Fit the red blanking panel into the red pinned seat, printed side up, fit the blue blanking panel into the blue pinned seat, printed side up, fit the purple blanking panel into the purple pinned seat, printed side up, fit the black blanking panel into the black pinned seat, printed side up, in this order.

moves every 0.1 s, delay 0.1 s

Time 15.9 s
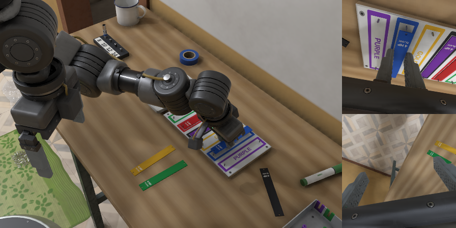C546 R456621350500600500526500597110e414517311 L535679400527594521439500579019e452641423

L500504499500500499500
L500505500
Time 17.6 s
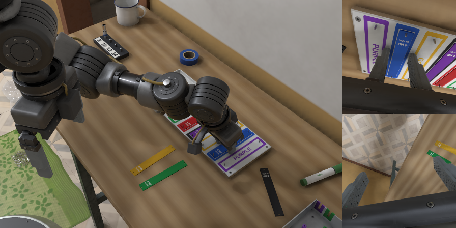C546 R456621350500600500526500597110e414517311 L535682400528594521439500579032e451642423

L492481506
L483482514500500501500
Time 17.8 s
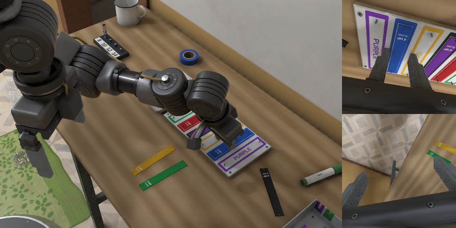C546 R456621350500600500526500597110e414517311 L534679401528594521439500579032e451642424

L475485521
L472492525
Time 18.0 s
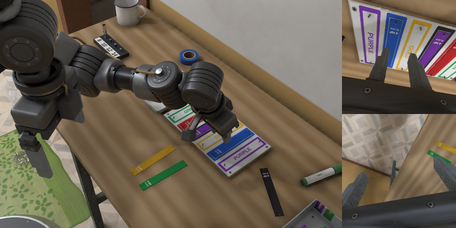C546 R456621350500600500526500597110e414517311 L530675404527594521439500579032e450644426

L473497524
L479502518e483517514
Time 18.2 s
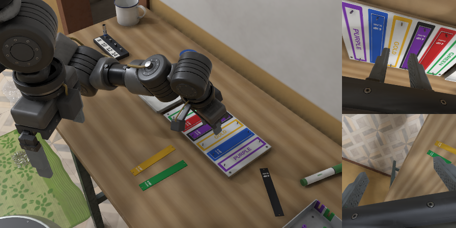C546 R456621350500600500526500597110e414517311 L525673409528594521439500579032e446648431

L485504512
L492504506
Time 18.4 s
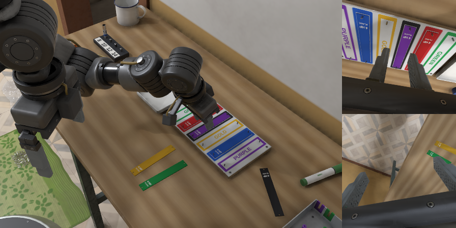C546 R456621350500600500526500597110e414517311 L521674412528594521439501579032e443652435

hold
L500500501500500500500
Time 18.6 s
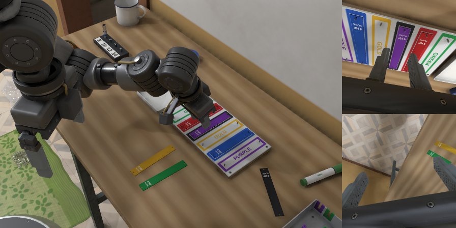C546 R456621350500600500526500597110e414517311 L519674413527594521439500579032e441653436

L500500500
hold
L502504501
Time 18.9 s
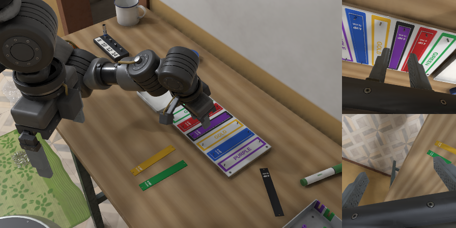C546 R456621350500600500526500597110e414517311 L520674414527594521439500579032e441653436

L506510504
L508514507
